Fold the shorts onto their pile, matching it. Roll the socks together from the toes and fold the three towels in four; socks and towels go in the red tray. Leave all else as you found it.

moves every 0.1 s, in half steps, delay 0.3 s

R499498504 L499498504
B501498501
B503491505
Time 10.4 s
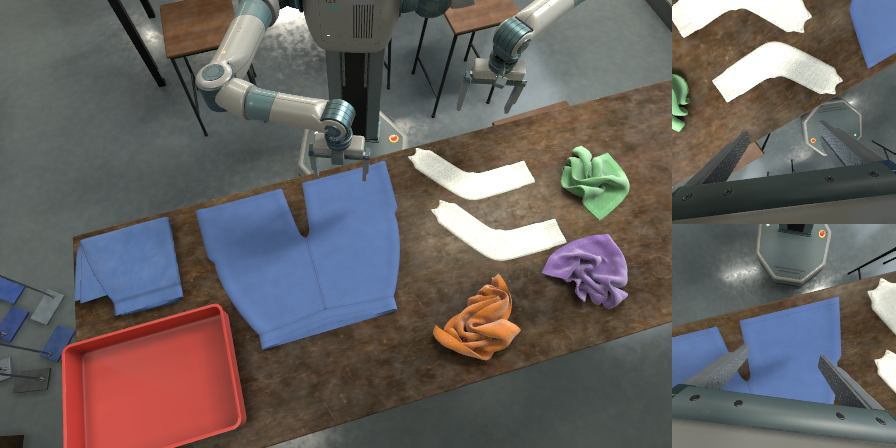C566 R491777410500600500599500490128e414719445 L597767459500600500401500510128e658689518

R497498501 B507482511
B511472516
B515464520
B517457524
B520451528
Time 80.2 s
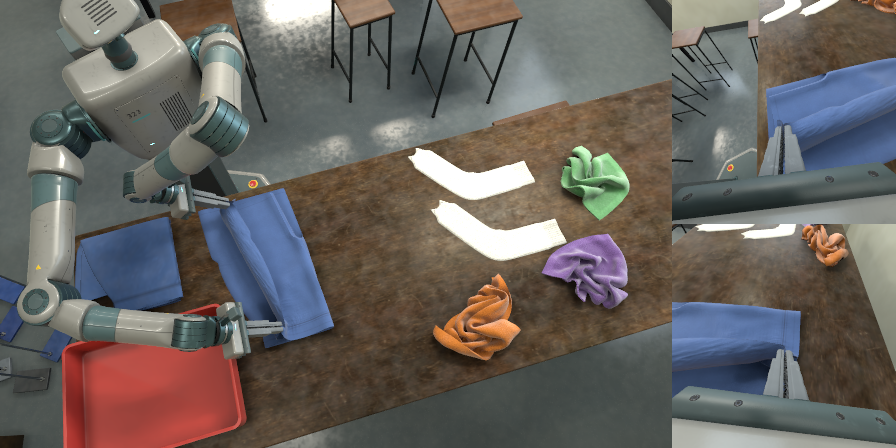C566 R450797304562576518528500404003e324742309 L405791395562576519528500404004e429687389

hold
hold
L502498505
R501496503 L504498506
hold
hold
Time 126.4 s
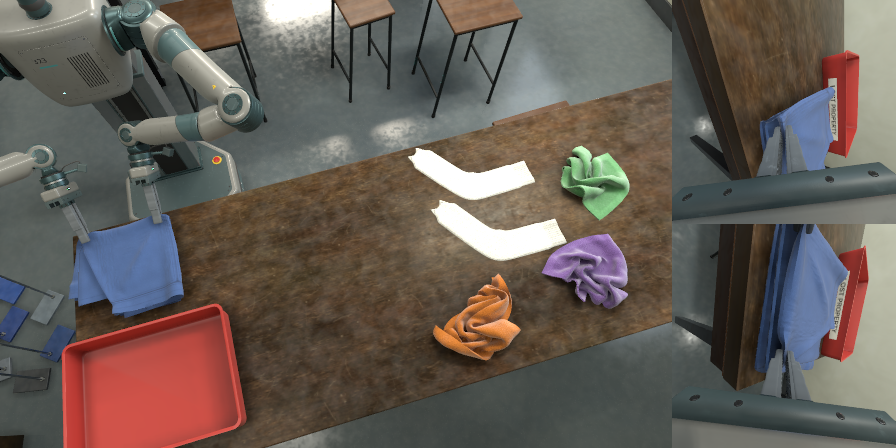C566 R299799368530564429518423438007e209735375 L352799383513564424517423438007e425735439

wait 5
R499498504500500500506 L499498504502500501506
R499498504502500501519 L499498504502500501519
R499498504 L500498504504500501500
R498498506504500501500 L498504510
R496496516507500503500 L495500518509500504500
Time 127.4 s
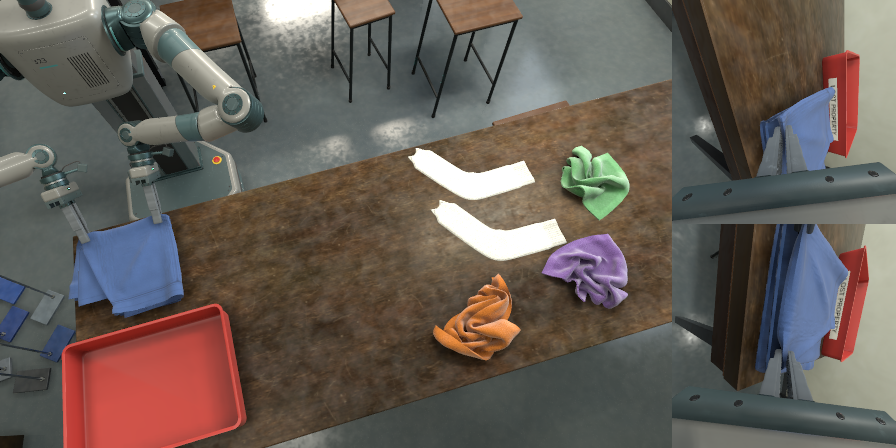C566 R299799369530564429518423438013e209736375 L352799384513564424517423438014e425735439

R493492525511500504503 L493496529511500504504
R491488533514500503500 L490492537516500504500
R491486533514500503500 L492492538516500504500
R490488532514500503500 L491490535516500504500e500476500
R490486531514500503504 L492488531516500504504e502470501
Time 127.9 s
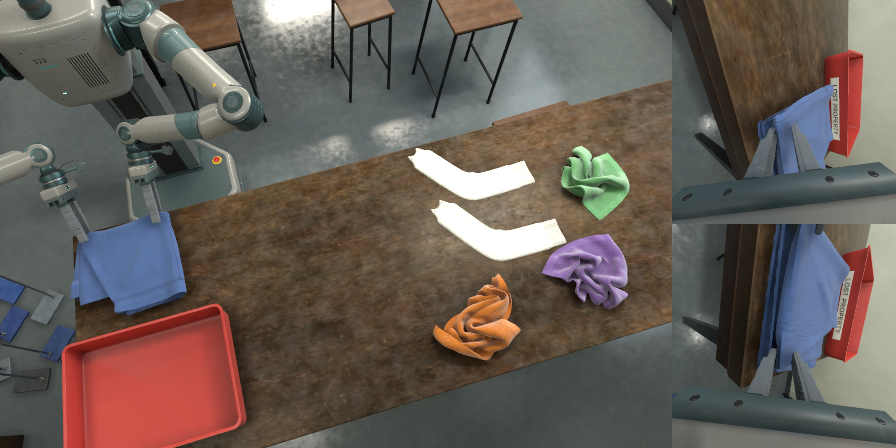C566 R299799370529567431519426436029e208734375 L351798384512566426518425436028e425734439

R493476523515500506500 L494474521516498504500
R497464514519500507504 L496462511518498505504
R500452506519500505500 L498452506519500505500
R499448504519500505503e480438507 L499448504519500505503
R499448504519500505500e482438508 L499448504519500507500
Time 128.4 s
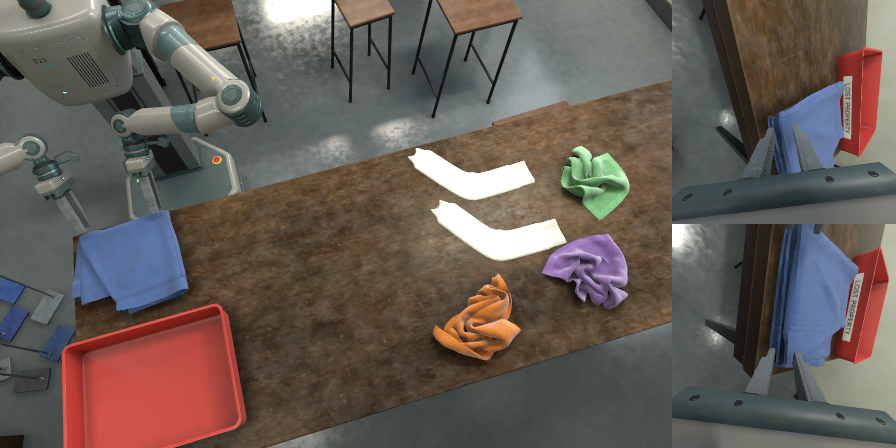C566 R297795377527575440521435427033e208730375 L349795392510576435521435427033e425728439

R500446500519500505500 L500446500519500505500
R505442482521500506500 L505442482521500506500
R512438464521500506504 L510436463521500506504
R516432448523500507500 L513432449521500506500e501448513
R517428444521500506500 L515430444521500506500
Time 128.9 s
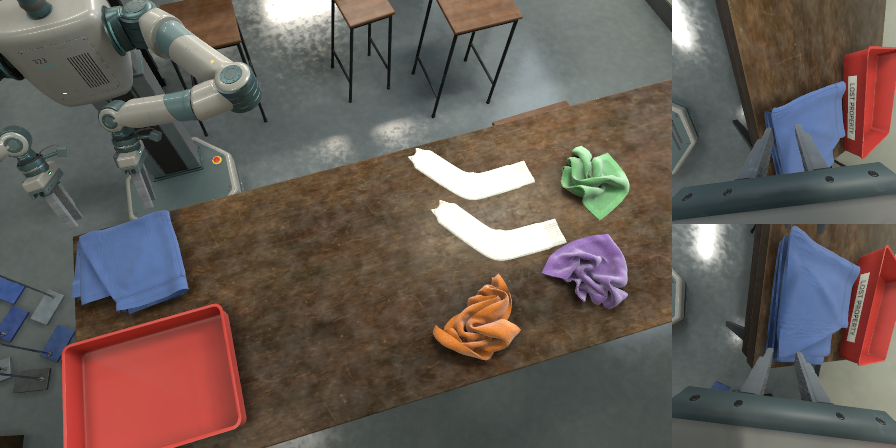C566 R296784378523585452524447418040e205716376 L349784393507585447524447418040e427716443

R517428444522500504500 L515428444521500506500
R515430446522500504503 L515428446521500508503
R515430446521500506500 L515428446521500508500
R515430446521500506500 L515430446521500506500
R516428446521500506500 L516430446521500506500
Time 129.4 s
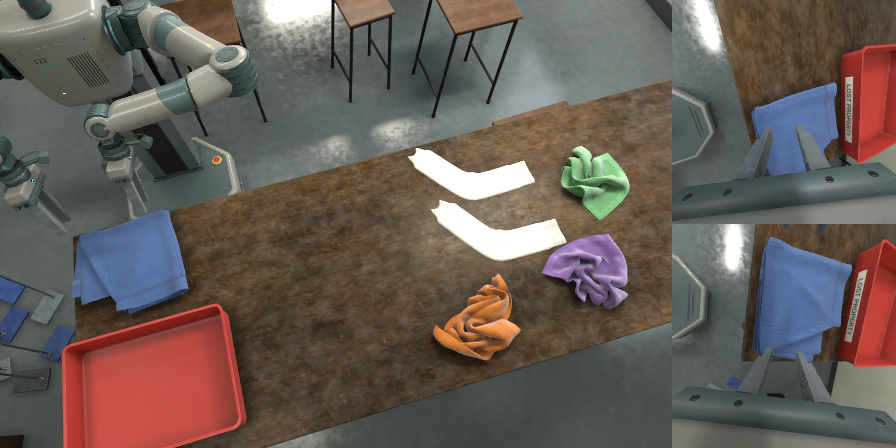C566 R300770367518593468526464410044e203706378 L352770382502593463526464411044e427704445

R517428444521500506503 L515430446521500506503
R515428446519500505500 L515428446521500506500
R515434450519500505500 L513432449519500505500
R509454467 L509452467514500503500
R506476485506500502500
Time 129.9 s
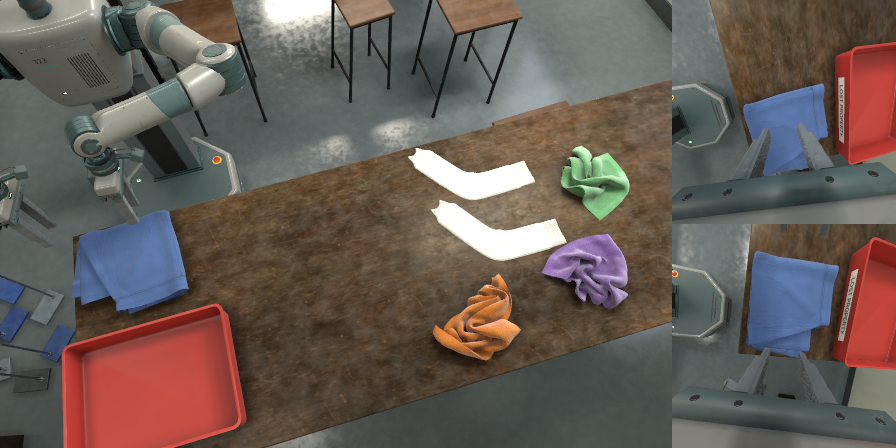C566 R303754354514598485527482406050e211700378 L356754369497598480527482406050e420698440

hold
hold
R499498504 L501498503
R501502503 L504502500498502499500
R518512505499496502500e520500497 L527512496498514495500
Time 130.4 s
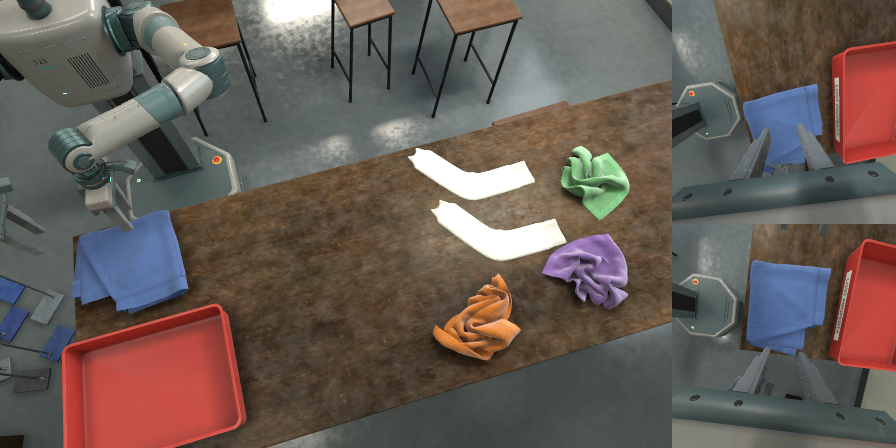C566 R306745347511599495528492404050e219696377 L358745362494599490528492404050e413695435

R537522510499490502500 L552522492497526492500
R552528516499486504500 L572528491496536488500
R556530517500484504497 L581530490496540488497
R556530517500484504500 L579530490496540488500
R551530518501484503500 L577530489496540488500
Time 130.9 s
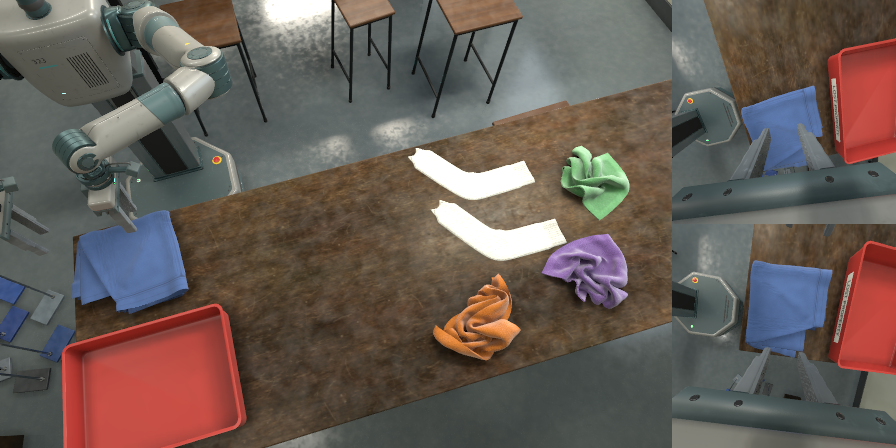C566 R308747347511599495530492405050e222696377 L362747361496599489520490403050e415696436

R551530518499484502500 L575530490494540487500e524520516
R551530518499484502500 L575530490495540485500e523518518
R554530516499484502500 L575530490495540485500
R552530516501484503500 L575530488496540488500
R552530516501484503500 L575530488496540488500
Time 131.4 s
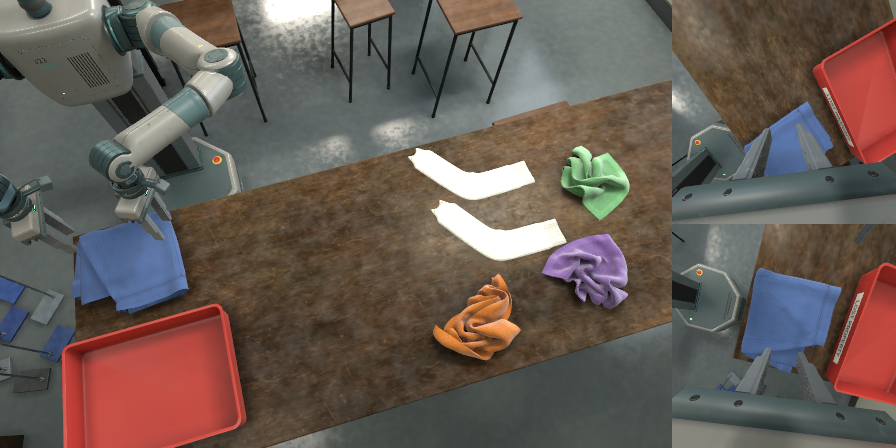C566 R321754351508600496542493410047e234699376 L380754358501599486488487402047e422702440

R552530516501484503497 L575530488496540488497
R552530516499484502500 L573530488495540485500
R549530517499484502500 L573528489495540485500
R549530517499484502500 L573528489494540487500
R550530515501484503500 L573528489496540488500
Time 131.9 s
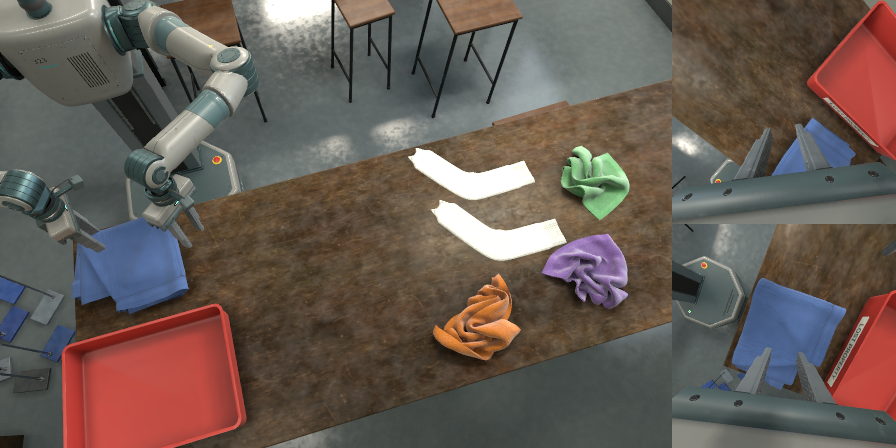C566 R333761354506600498554495416047e247703376 L397761355505598482456486411044e428706445

R552530516501484503500 L573528488496540488500
R552530516501484503500 L572530487497540486497
R550530515499484502497 L573530488495540485500
R550530515499484502500 L572528487494540487500
R549528517499484502500 L573528488494540487500
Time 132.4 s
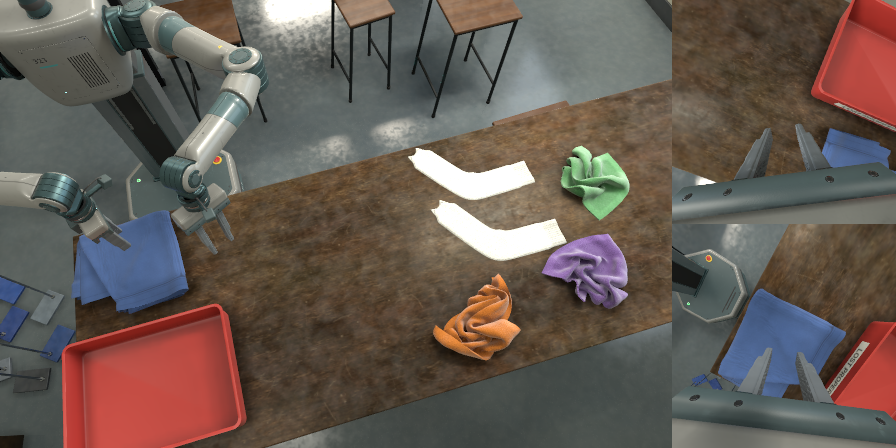C566 R344768357504600499563497422044e260707377 L413768353508597477432489428044e433711450

R551530518499484502500 L572528487494540487500
R552530516499484502500 L572528487494540487500
R548528514499486502500 L566526489496538488500
R532518510499490502500 L545516494497526490500
hold
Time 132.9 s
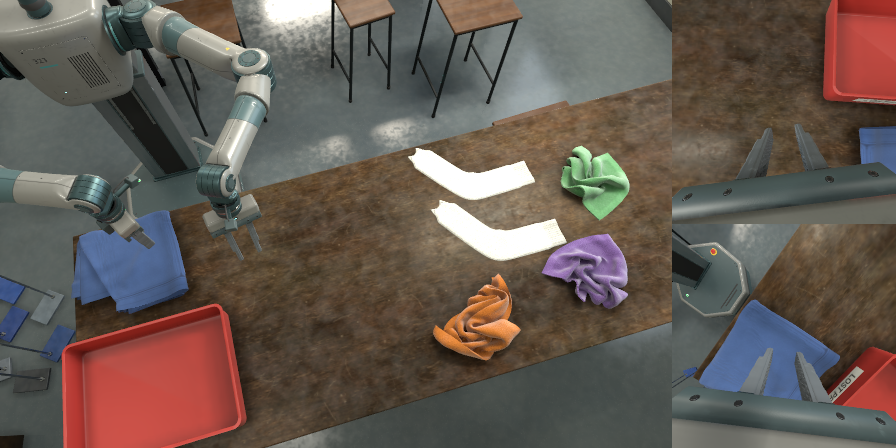C566 R357776361501600500573499432041e273712381 L432776349510595470410495456041e436717454

hold
L496496500
hold
hold
hold
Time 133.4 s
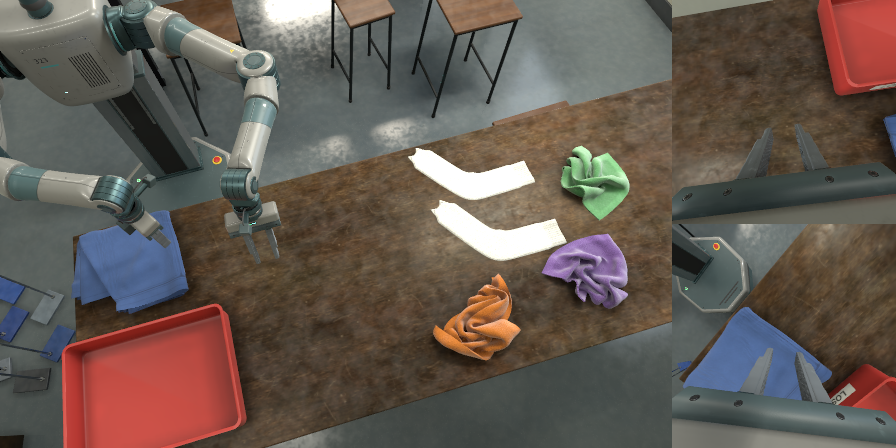C566 R365780362500600500578500437041e281714385 L441780348509594467404500472041e437720455

L497498503
L495498502
hold
hold
hold
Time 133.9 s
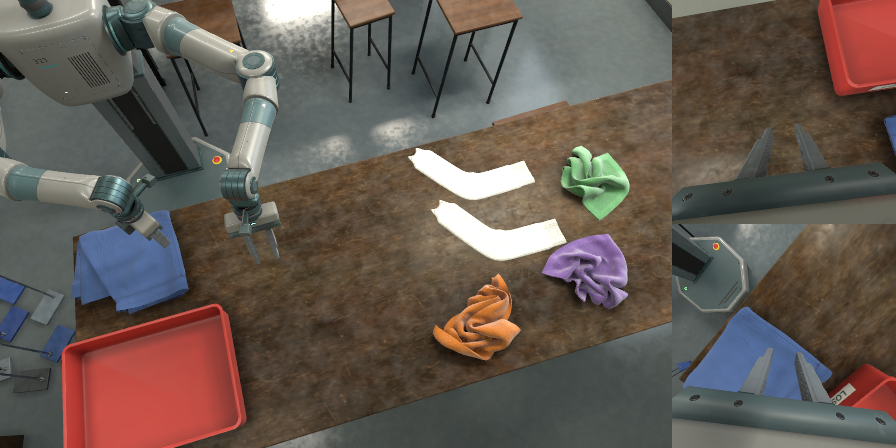C566 R365780362500600500578500437041e281714385 L441780347510594467404500472041e437720455

hold
B500501500
B501505500
L497496503 B501510500
B502514500
B503519500
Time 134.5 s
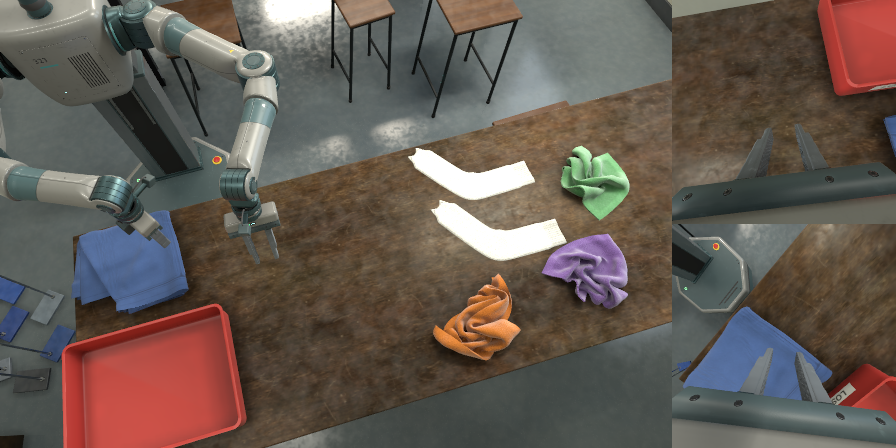C566 R364780362500600500578500437041e282714385 L441780347510594467404500472041e437720455

B503524500
B503529500
B504533500
B505537500
B506540500
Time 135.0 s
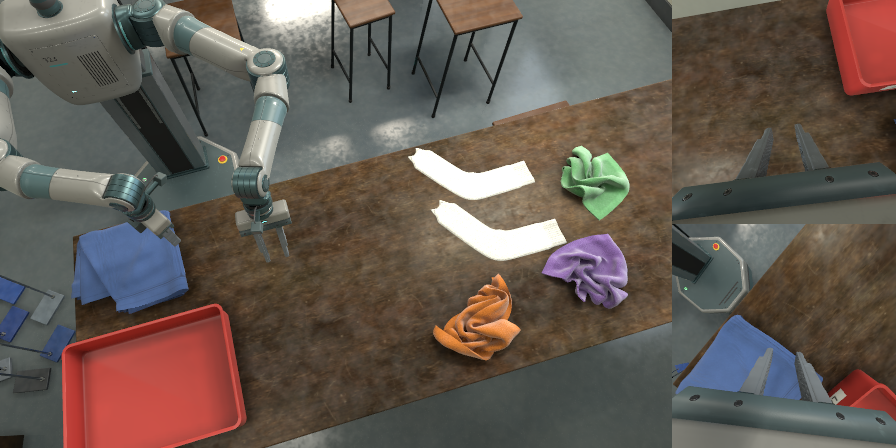C566 R373780364500600500578500437041e290714386 L449780349510594467404500472041e446720457

B506544500
B507548500
B507552499
B507555500
B507558500
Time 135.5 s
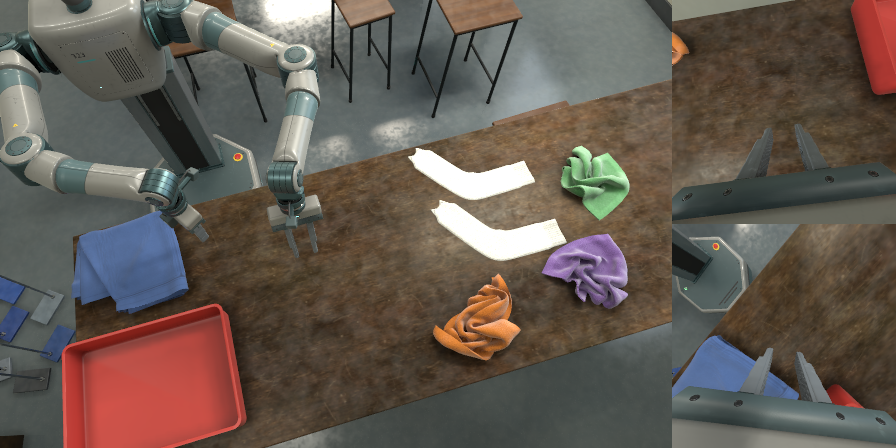C566 R394780367500600500578500437041e311714389 L470780352510594467404500472041e467720460

B508560500
B509562500
B509564500
B509566499
B509567499
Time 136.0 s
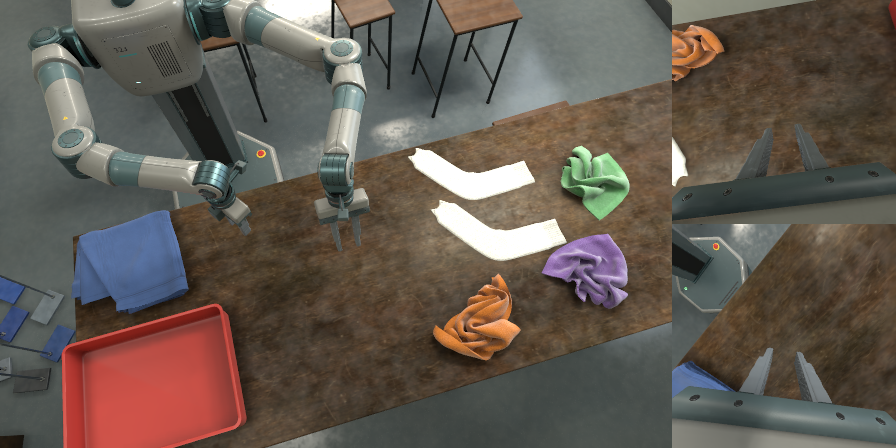C566 R424780372500600500578500437041e341714394 L500780357510594467404500472041e497720465

B509568500
B509568500
B509569500
B509569500
B509568500
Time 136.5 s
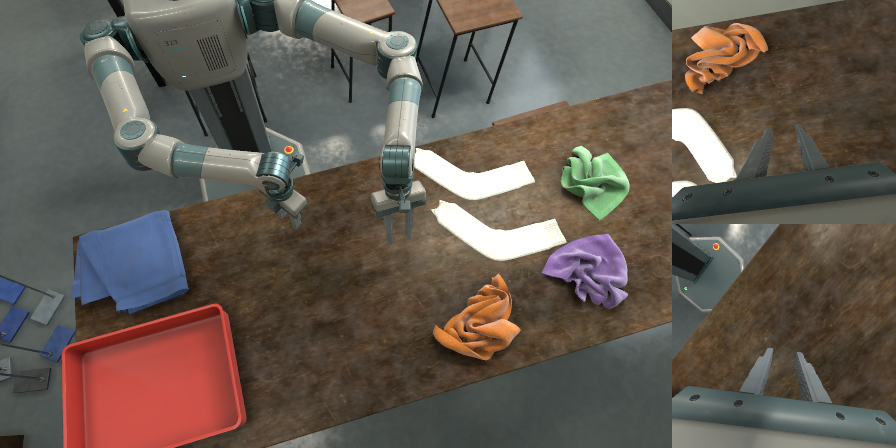C566 R459780377500600500578500437041e376714399 L536780362509594467404500472041e533720470

B509567500
B509565500
B508564500
B508562500
B508560499
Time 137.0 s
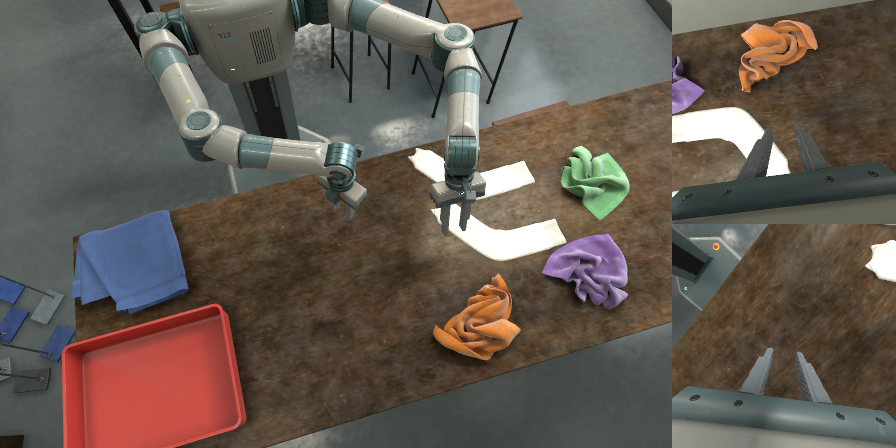C566 R497780382500600500578500437041e413714405 L573780367509594467404500472041e570720475

B508558500
B507555500
B507552500
B507548500
B506545500
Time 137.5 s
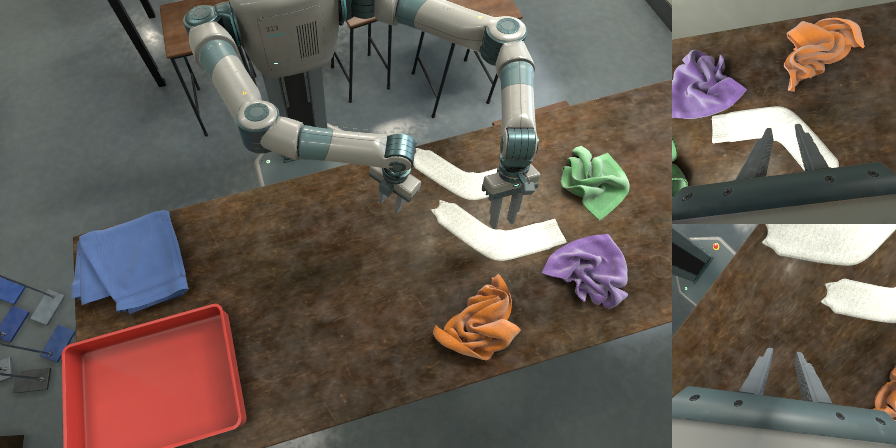C566 R527780387500600500578500437041e447714410 L603780372509594467404500473041e603720480

B505541500
B505537500
B504532500
B504528500
B503523499
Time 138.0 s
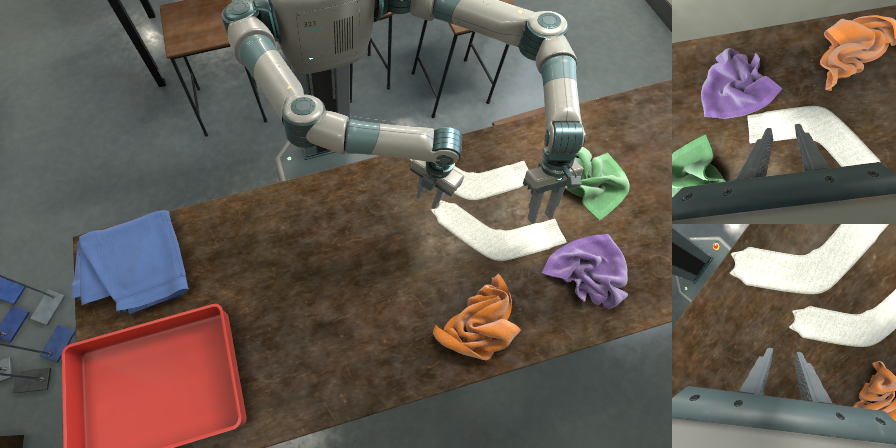C566 R553780391500600500578500437041e472714414 L630780376509594467404500473041e629720484

L496496500 B503519499
B502514500
B501509501
B500504500
hold
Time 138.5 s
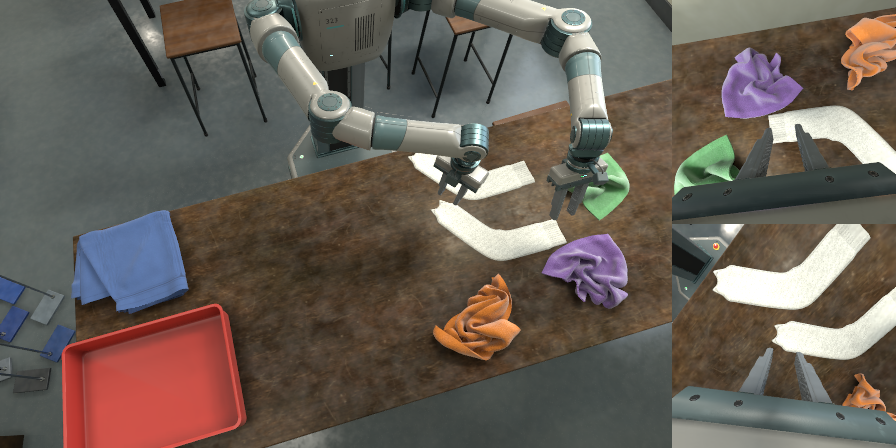C566 R570780393500600500577500437041e486714416 L646780378509594467404500473041e643720486

hold
hold
hold
hold
hold
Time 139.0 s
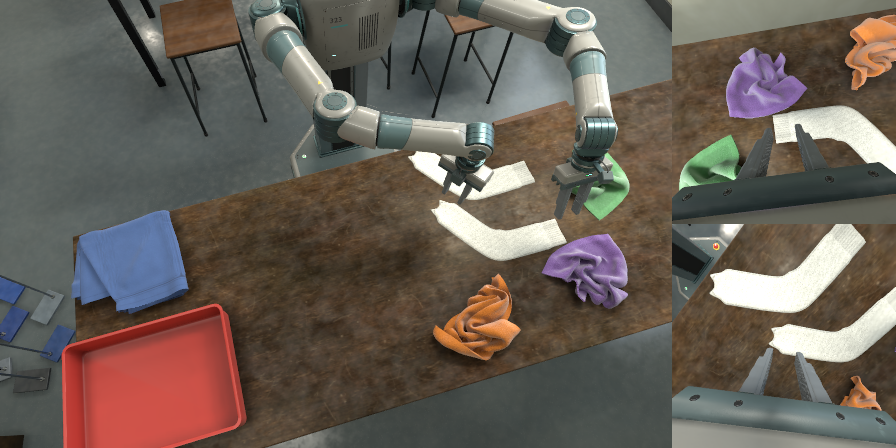C566 R572780394500600500577500437041e489714416 L648780378509594467404500473041e645720486

hold
hold
hold
hold
R500526500 L498526499
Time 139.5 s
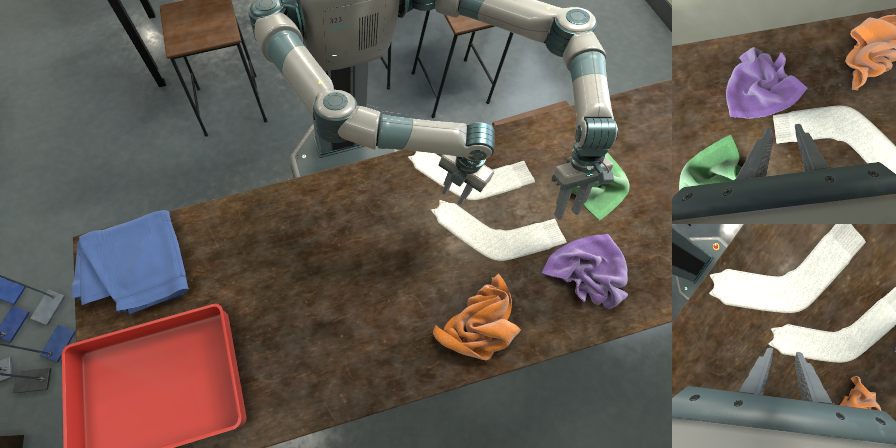C566 R572780394500600500577500437041e489714416 L648780378509594467404500473041e645720486

R503556499 L498556495
R505578498 L499578491
R508582497 L498582489
R508580497500498500500 L498580489
R505576498 L498576493
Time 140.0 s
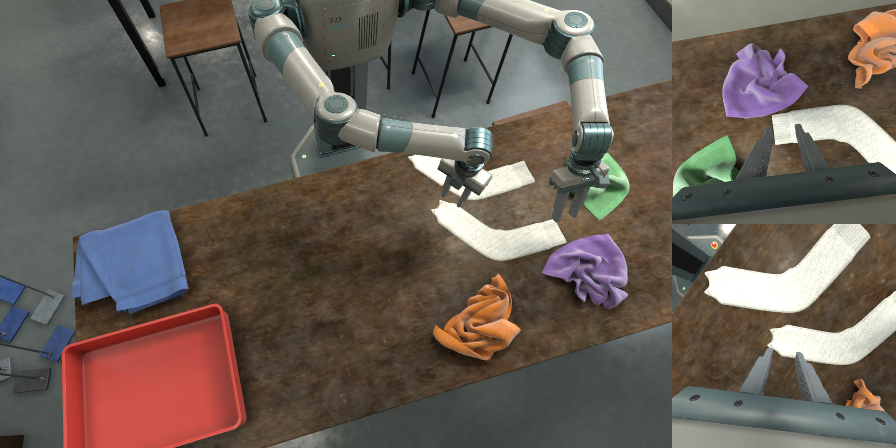C566 R572786393500600500577500437041e490717416 L648786378509594467404500473041e645722486

R503558499 L500558496
R498542499 L498538499
R497528501 L497524501
R497524503 L497520503
R497524503 L497522503500498500500
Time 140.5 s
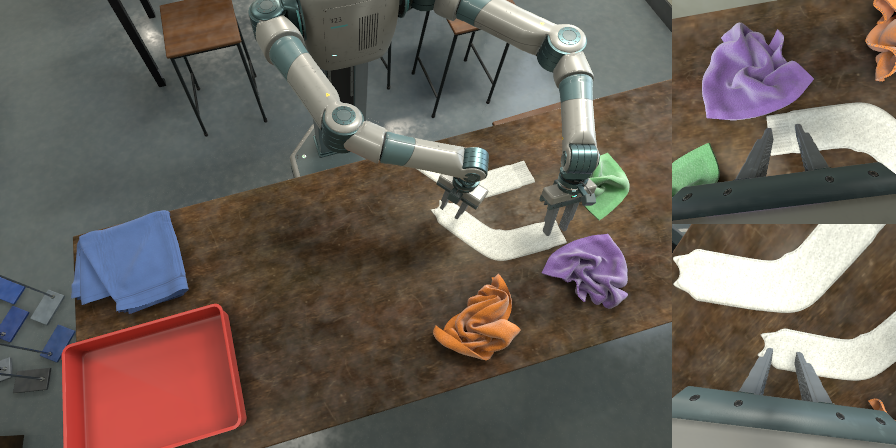C566 R574803392500600500578500437041e493728417 L649803375509594467404500473041e643731483

R497522501 L497522501
R497516501
hold
L497502503
hold
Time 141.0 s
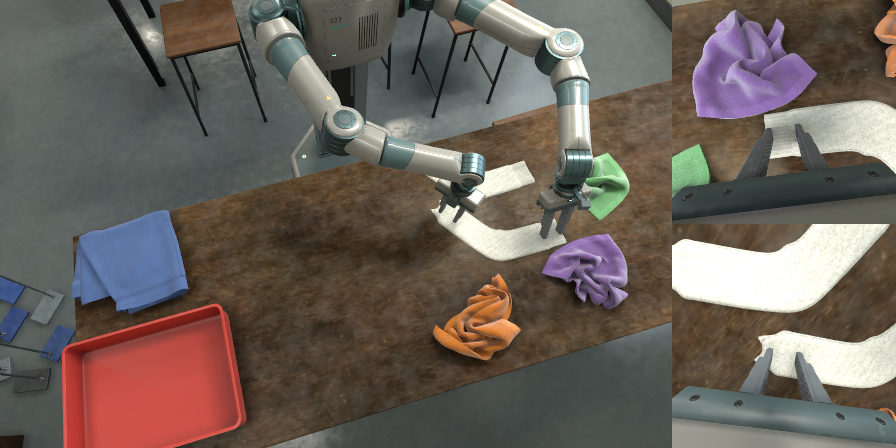C566 R574809392500600500578500437041e493731418 L649809375510594467404500472041e643734482

hold
hold
R497500501500500500494 L497502503500500500494
hold
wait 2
R497500501500500500493 L497502501502502501493
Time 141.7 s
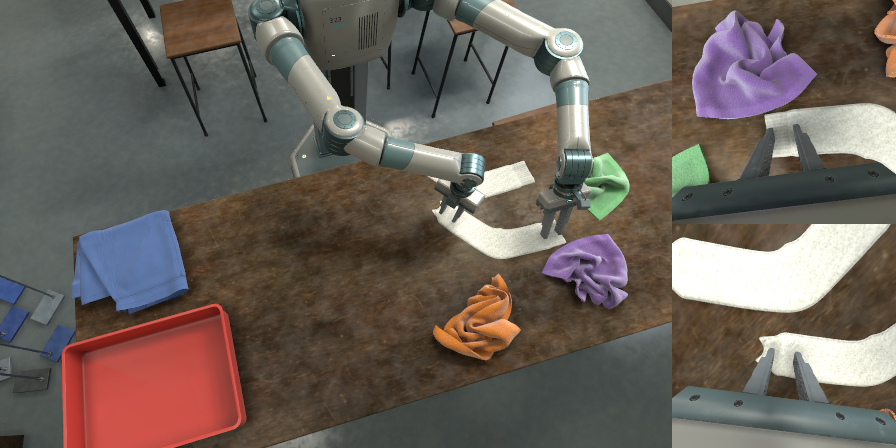C566 R574809392500600500578500437035e493732418 L649809375510594467404500472035e643734482

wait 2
L497500503
hold
R497500503500500500493 L497500503500500500493
R497498503
hold
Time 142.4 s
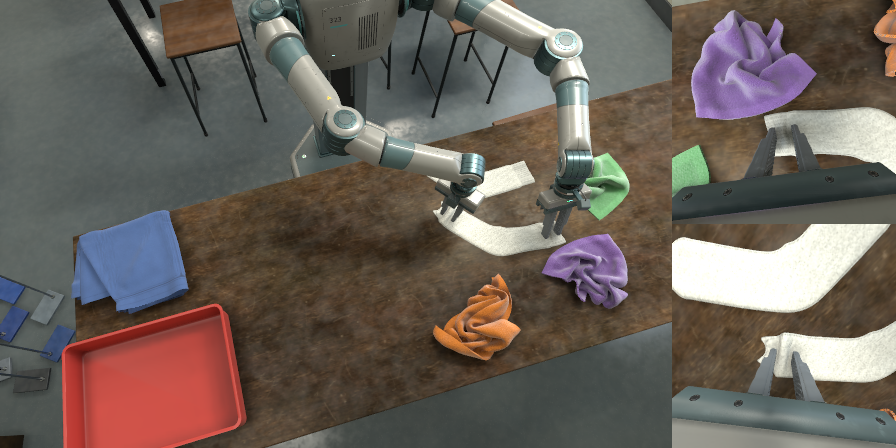C566 R574809392500600500578500437028e493732418 L649809375509594467404500473028e643734482

hold
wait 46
R497500501500500500493 L499500502500500500492
hold
hold
hold
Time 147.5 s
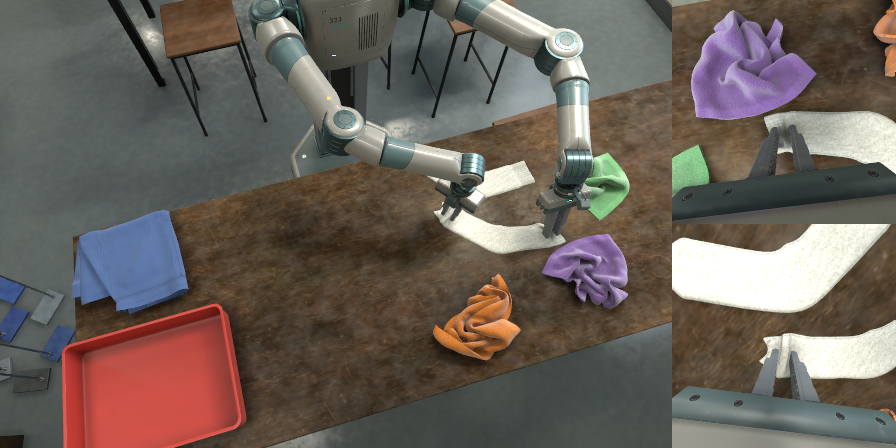C566 R574809392500600500578500437021e493732418 L648809375509594467404500473021e643734482

R497498501500500500494 L497500503500498500495
hold
hold
hold
R497498503500500500495 L497498503501502498495
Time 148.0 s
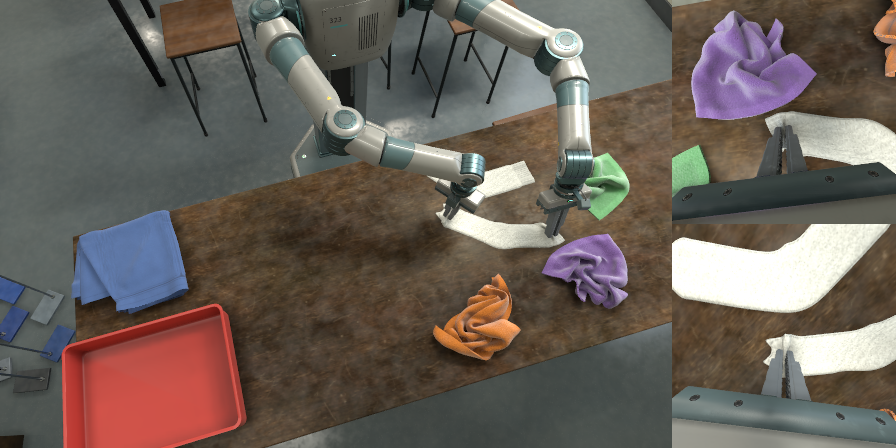C566 R574809392500600500578500437006e493732418 L649809375509594467404500472008e643734482

hold
hold
L499498502500500500500
hold
hold
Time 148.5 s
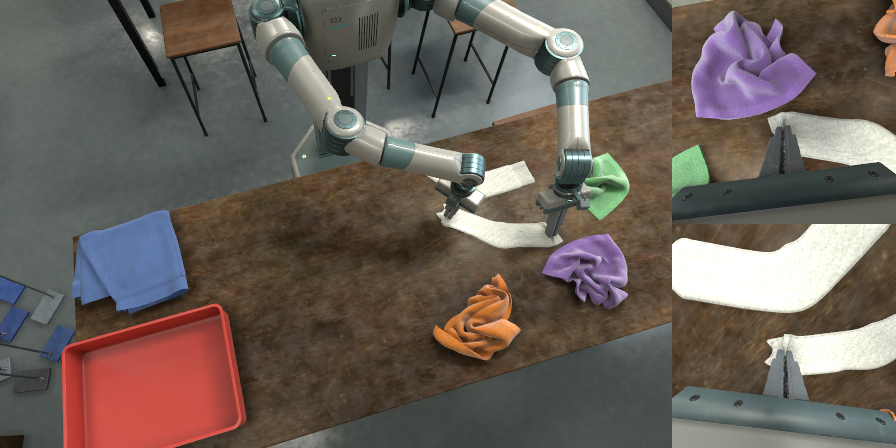C566 R574809392500600500578500437003e493732418 L648809375510594467404500472004e643734482

hold
hold
hold
R495498502
R493498502
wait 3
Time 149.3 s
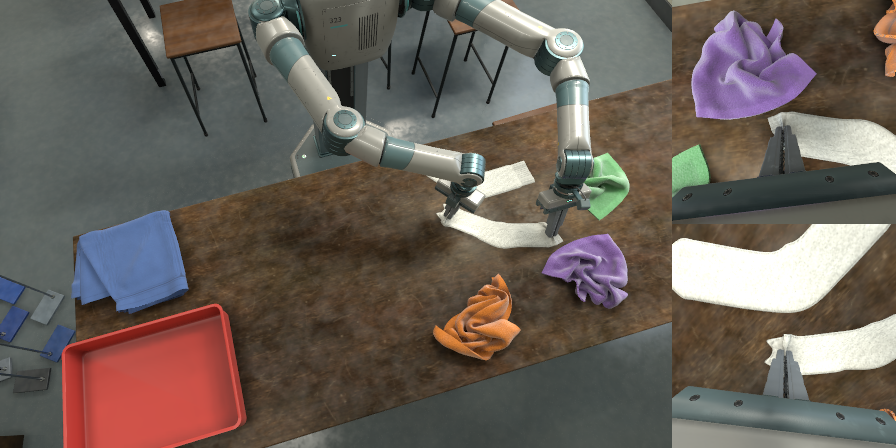C566 R574809392500600500578500437003e493732418 L648809375509594467404500472004e643734482

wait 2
R499482502 L493482506
R500466504 L488468508
R502452505 L483454511
R502450507 L480452512
R500450504 L480452512
R500452504 L481452510
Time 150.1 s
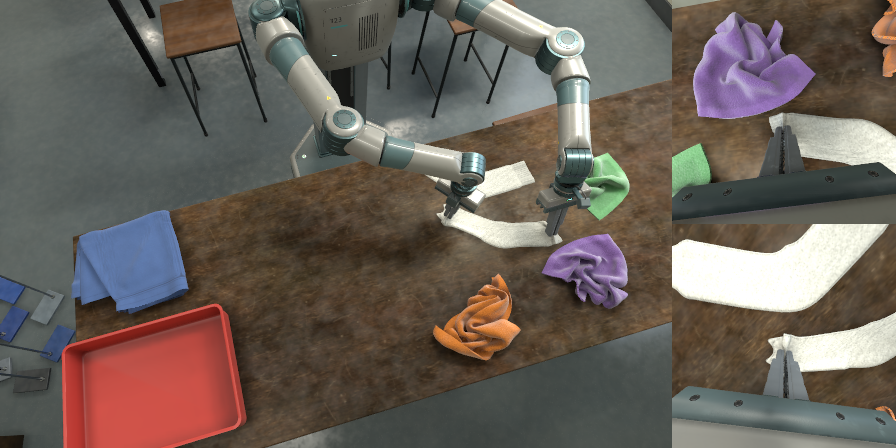C566 R574807392500600500578500437003e493730418 L648806376510594467404500472004e643733483

R503452503 L481452510
R502452505 L480452512
R492458516 L477456521504500501500
R479462526 L473462532507500503500
R471466536 L469466537509500504500
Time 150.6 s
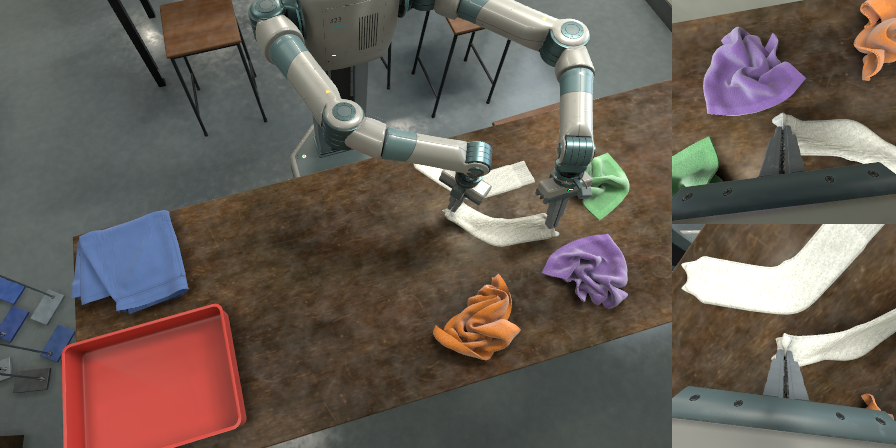C566 R575797393500600500578500437003e493724418 L645797378510594467404500472004e645728485

R469466537 L468466539512500502500
R470466538 L469468542512500502500
R471466536 L469466542512500502500
R472468539 L469466542511500504500e500476504
R470470538 L467468541511500504500
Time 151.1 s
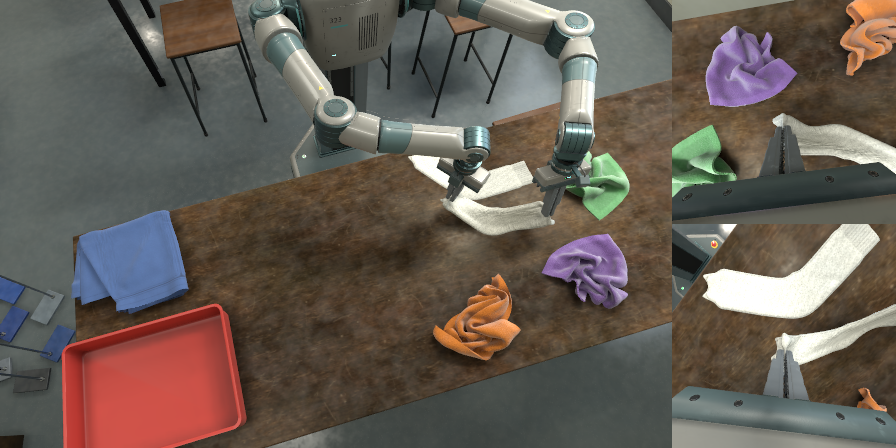C566 R572788398500600499578500438003e488719415 L639788384508596472404500472004e647723488

R470480540 L467480541511500504500
R467494541 L468496543514500503500
R468506543 L470504544514500503500
R468508543 L469508546514500503500
R468508543 L467508547514500503500
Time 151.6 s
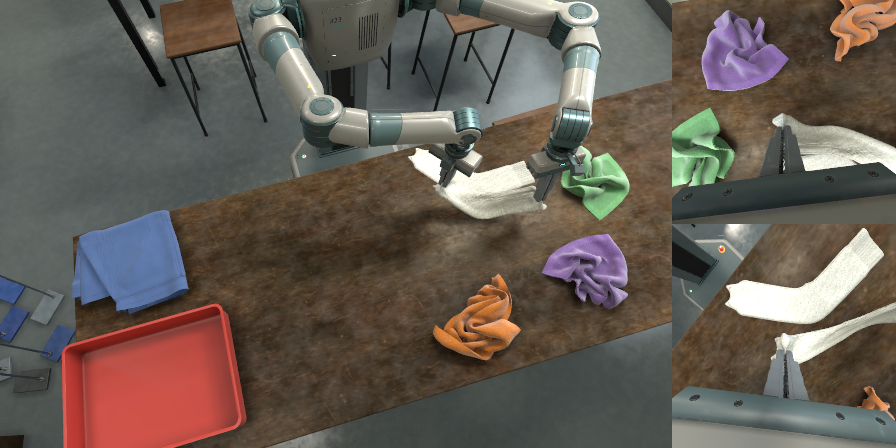C566 R566782406500600499578500437003e481714413 L632782393506598480404500472004e647718490

R470508544 L469508546512500502500
R479512537 L480510540507500503500
R492516531 L491516533
R501520526 L500520528
R504520527 L503520525502500501500
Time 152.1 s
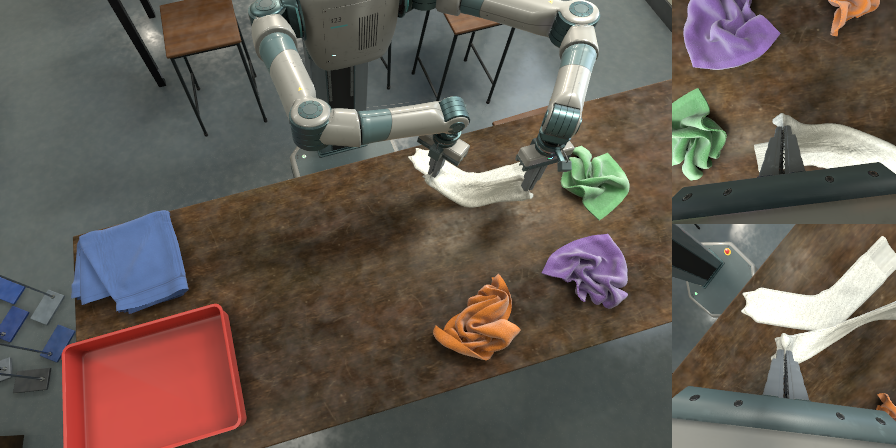C566 R559783415500600499578500437003e474714410 L626784403504599490404501472004e648718491

R503520527 L503518525
R503520527 L501518526
R501520524 L503520527
R503520525 L503520527
R503520525 L503520525
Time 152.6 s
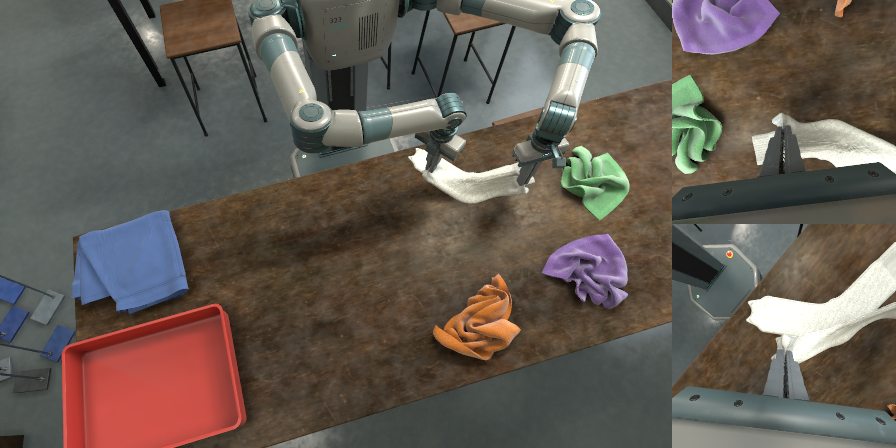C566 R559788422500600500578500437003e475716410 L625788409502600492404500472004e651721495

R503520525 L504518523
R500512517 L502510518
hold
L497498503
hold
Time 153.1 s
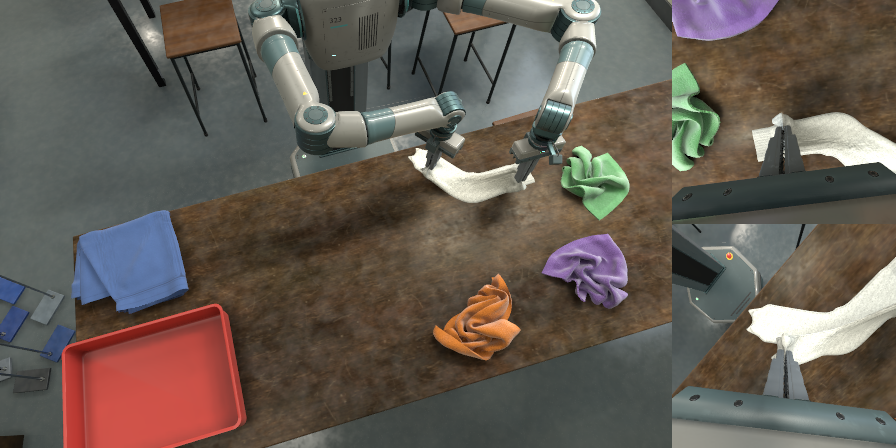C566 R561793427500600500578500437003e477719411 L627793414502600492404500472004e653723500

hold
hold
hold
hold
L495496502
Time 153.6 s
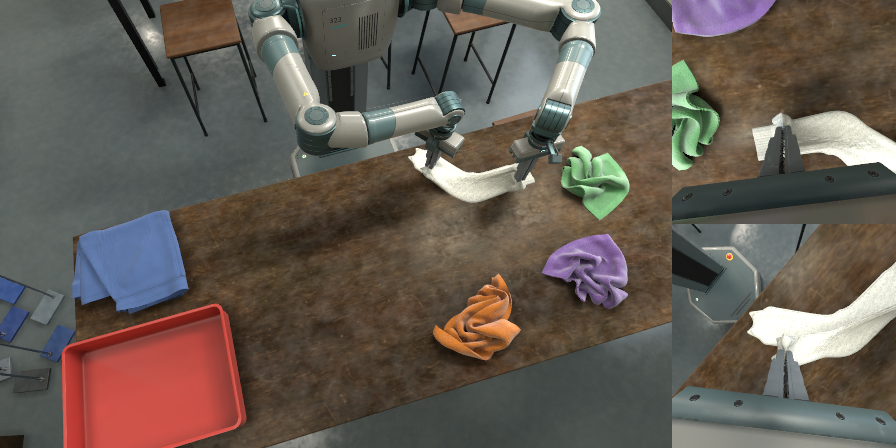C566 R561794428500600500578500437003e478720411 L627794415502600492404500472004e654723501

hold
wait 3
R499506508 L500506506
R501516515 L501514513
R501522520 L502522518
R501522520 L501522520
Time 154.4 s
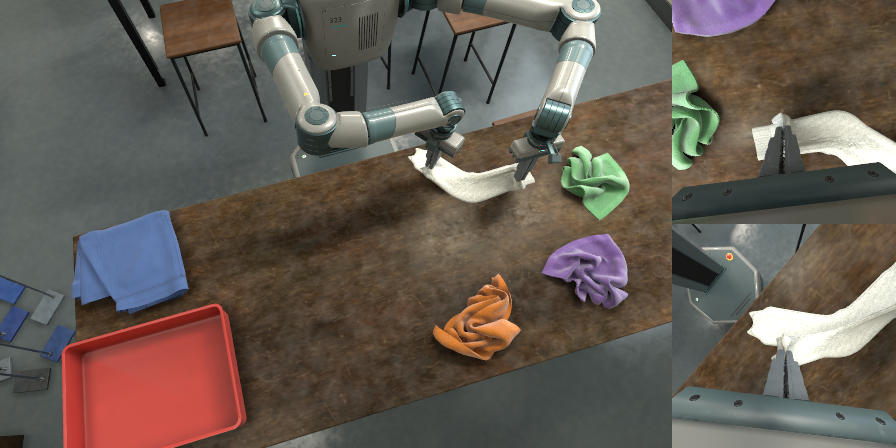C566 R561794428500600500578500437003e478720411 L626794415502600492404500472004e654723501

R502522518 L501522520
R500522517 L502520518
R500522517 L502522518
R500522517 L502522518
R502522518 L502520518
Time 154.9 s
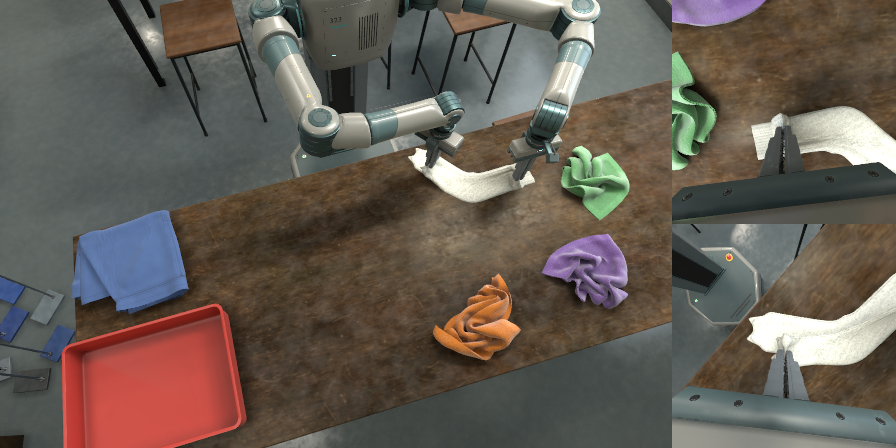C566 R561798431500600500578500437003e479722411 L627798419502600492404500472004e655725504

R502520518 L501518515
R502520516 L501518515
R501520515 L501518515e503502508
R501520513 L501518515
R499518513 L499516515
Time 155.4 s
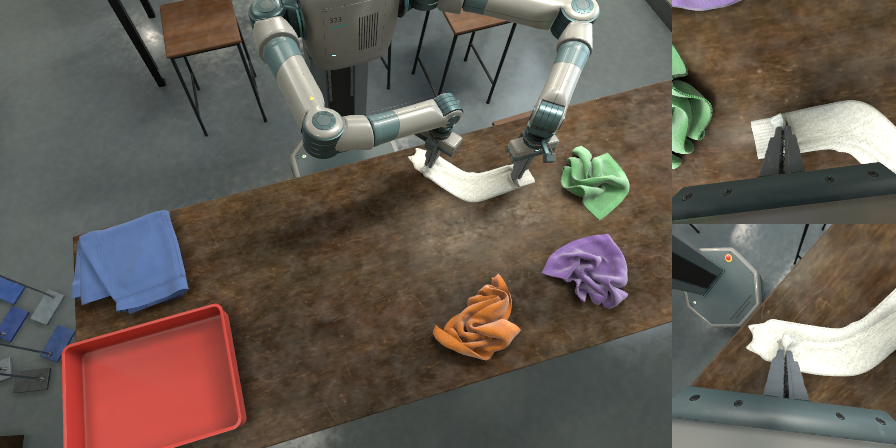C566 R562804435500600500578500437003e481726412 L628803422502600492404500472004e656728507

R498512510
L500504506
L499500504
hold
hold
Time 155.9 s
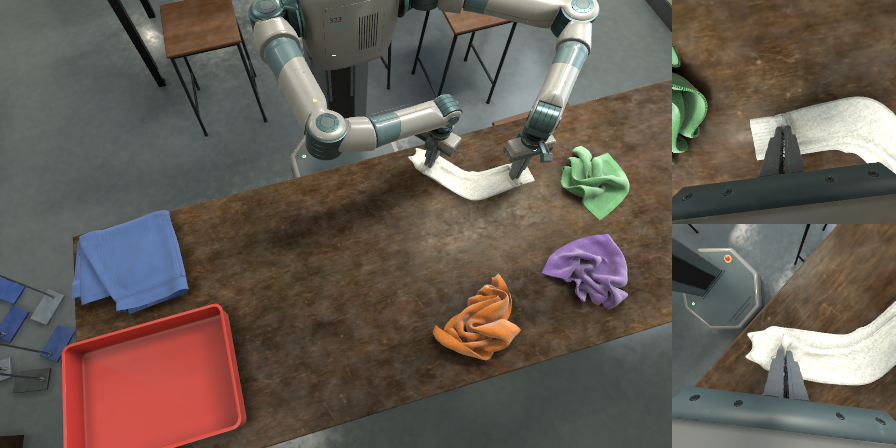C566 R563808438500600500578500437003e483728412 L629808425502600492404500472004e657728509

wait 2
R494498504500500500510 L503498503500500500510
R491498507500500500518 L507498503500500500518
R487498510 L511498504
R487498510501500498510 L511498504500500500510
R486498509 L510498506
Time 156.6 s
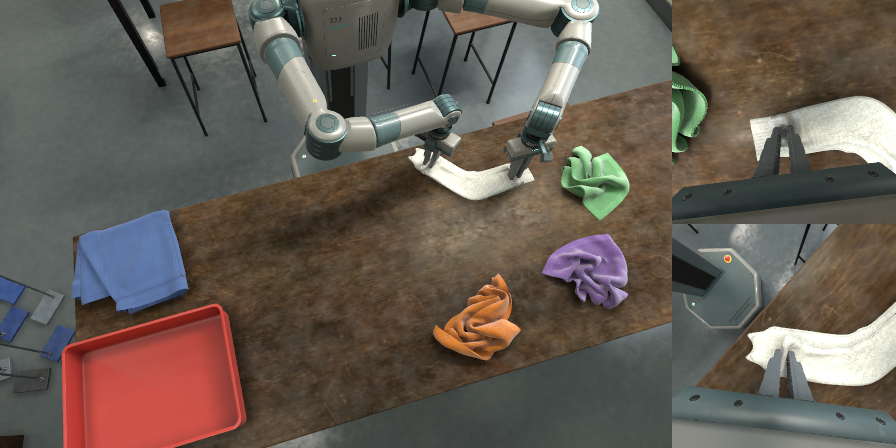C566 R562808438500600500578500437022e483728412 L629808425502600492404500472022e657729510

R486498509500500500511 L510498506498500499511
R487498512 L511496504
R489498511 L511496504
R491494507 L507492503
R494490504 L501490503
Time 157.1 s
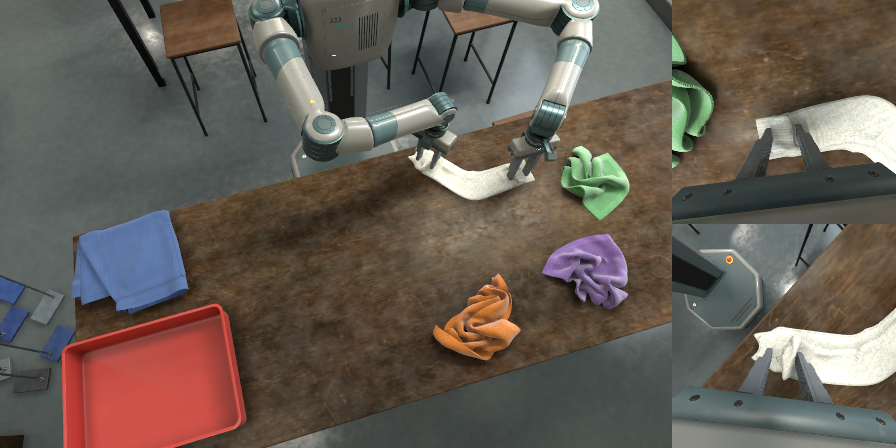C566 R560808440500600500578500437042e481728412 L632808426502600492404500472043e658729512

R495490502 L497490501
hold
R497496501
hold
hold
